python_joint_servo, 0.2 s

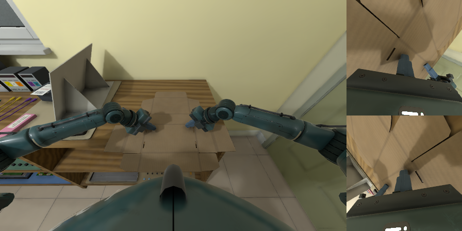R joints 62 46 -79 106 70 -48 86, 487 -75 817, 31 55 -77, -35 -69 -63, 0. L joints 57 50 -74 111 69 -50 87, 469 100 817, 32 -54 -78, 37 -69 62, 0. Torso joints 331. Base. Head 0 45. Camera 109 0 1262, 71 0 -71, 0 -100 0
right.servo_j([1.081, 0.799, -1.370, 1.856, 1.229, -0.831, 1.503])
right.gripper.move(0.000)
left.servo_j([1.000, 0.881, -1.289, 1.943, 1.199, -0.872, 1.511])
left.gripper.move(0.000)
torso.move(0.331)
base.move(0.000, 0.000, 0.000)
head.move(0.001, 0.786)

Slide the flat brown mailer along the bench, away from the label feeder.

right.servo_j([1.088, 0.799, -1.372, 1.860, 1.243, -0.856, 1.508])
left.servo_j([1.005, 0.876, -1.292, 1.946, 1.218, -0.890, 1.511])
